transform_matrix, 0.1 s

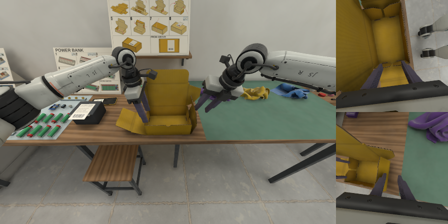R 541 -157 118, 29 25 -92, 1 -97 -26, 42. L 541 104 81, 1 -15 -99, -100 0 -1, 68. Base. Head 0 43. Camera 152 0 456, 73 0 -68, 0 -100 0
right matrix: 0.957 0.010 0.292 0.541 -0.066 -0.966 0.249 -0.157 0.284 -0.258 -0.924 0.118; gripper: 0.042
left matrix: -0.004 -1.000 0.008 0.541 -0.989 0.003 -0.148 0.104 0.148 -0.009 -0.989 0.081; gripper: 0.068
base: 0.000 0.000 0.000
head: 0.000 0.750

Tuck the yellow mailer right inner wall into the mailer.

right matrix: 0.956 0.012 0.292 0.542 -0.066 -0.965 0.254 -0.124 0.285 -0.262 -0.922 0.117
left matrix: -0.003 -1.000 0.004 0.542 -0.989 0.002 -0.146 0.105 0.146 -0.004 -0.989 0.075
